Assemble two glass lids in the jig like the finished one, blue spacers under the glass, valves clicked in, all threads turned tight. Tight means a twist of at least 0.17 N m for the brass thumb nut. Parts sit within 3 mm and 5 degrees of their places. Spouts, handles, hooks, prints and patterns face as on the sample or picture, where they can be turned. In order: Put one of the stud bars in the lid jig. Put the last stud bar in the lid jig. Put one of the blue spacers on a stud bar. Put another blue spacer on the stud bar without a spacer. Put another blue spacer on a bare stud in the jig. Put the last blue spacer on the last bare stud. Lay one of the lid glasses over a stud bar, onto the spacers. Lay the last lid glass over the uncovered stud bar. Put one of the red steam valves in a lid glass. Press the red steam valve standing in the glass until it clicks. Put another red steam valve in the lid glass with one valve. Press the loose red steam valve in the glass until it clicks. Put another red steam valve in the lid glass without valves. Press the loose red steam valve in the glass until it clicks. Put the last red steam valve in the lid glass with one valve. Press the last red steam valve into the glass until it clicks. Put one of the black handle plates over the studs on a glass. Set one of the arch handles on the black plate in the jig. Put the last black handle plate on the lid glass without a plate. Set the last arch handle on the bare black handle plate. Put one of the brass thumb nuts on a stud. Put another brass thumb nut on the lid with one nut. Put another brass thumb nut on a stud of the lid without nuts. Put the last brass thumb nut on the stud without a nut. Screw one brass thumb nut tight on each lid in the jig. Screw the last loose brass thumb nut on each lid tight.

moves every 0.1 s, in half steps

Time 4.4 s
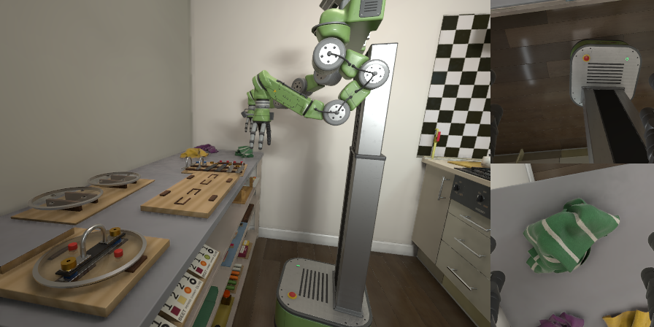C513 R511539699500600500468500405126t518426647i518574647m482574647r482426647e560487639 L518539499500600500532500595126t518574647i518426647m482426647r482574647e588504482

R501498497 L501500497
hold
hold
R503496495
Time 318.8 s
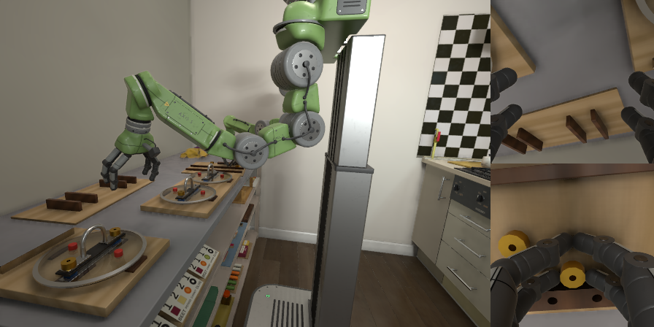C513 R478586608500600500401500514000t519494647i518508647m482519646r482481646e529526549 L422554409471594519444500417096t518556646i518444646m482445647r482556647e505532414

Ri500495497m500493498r500506498
Rt500501499i500498499m500499500r500499500
Rt500503499i500494498m500496499r500504499
Ri500494498r500504499
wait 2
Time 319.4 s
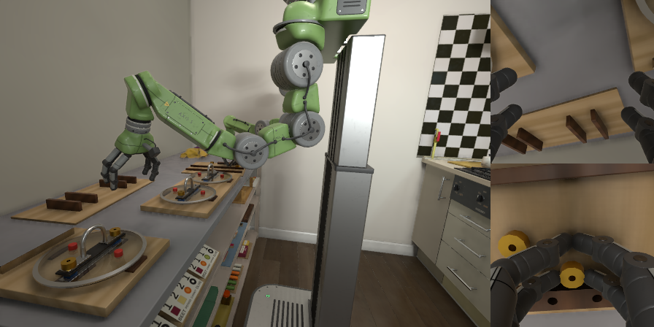C513 R478586608500600500401500514000t519494646i518507646m482517646r482482646e529526549 L422554409471594519444500417096t518556646i518444646m482445647r482556647e505532414

hold
hold
hold
hold
Ri500495498
hold
hold
hold
Rt500503498i500496498
hold
hold
Rt500502499
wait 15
Ri500497498
hold
hold
hold
R501480496501498502500
R501464489501494502500
R496456470500484500500
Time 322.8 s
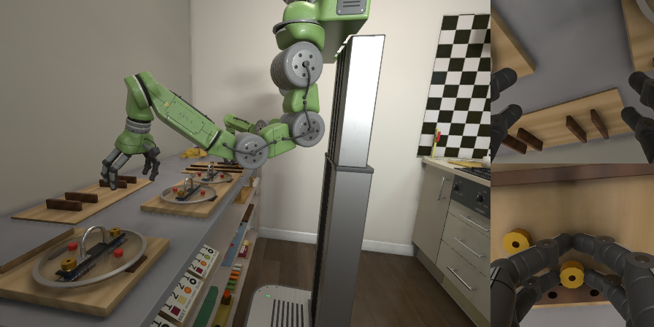C513 R478582607499600500401499512000t519494646i518507646m482517646r482482646e529525549 L421554409471594519444500417096t518556646i518444646m482445647r482556647e505532414

R492460446500474500500
R491468429500468500500i500496499
R489476424499464498500
R488478422499462498500
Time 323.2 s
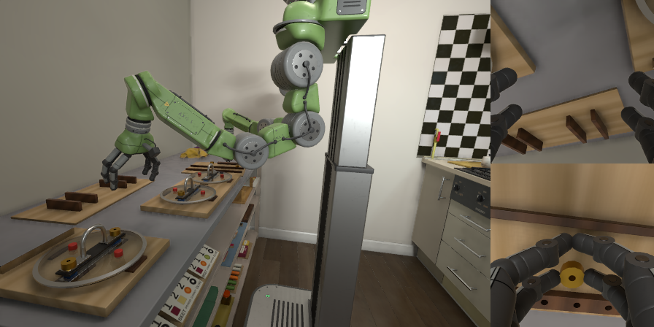C513 R476575594500600501400500491000t519494646i518507646m482517646r482482646e532524541 L422554409471594519444500417096t518556646i518444646m482445647r482556647e505532414

R488480422500462500500
R488480422498462501500
R488480420497460499500e511500469
R488478422497460499500e507506472
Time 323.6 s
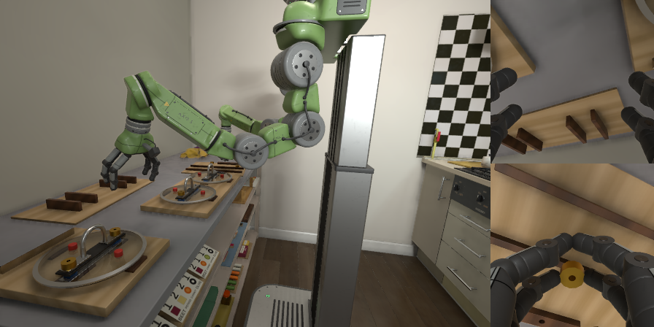C513 R473571577500600501407500463000t519494646i518507646m482517646r482482646e535524533 L421554409471594519444500417096t518556646i518444646m482445647r482556647e505532414

R488480422498462501500e508508474
R488480422498462501500
R488478422499462498500
R488478422499462498500
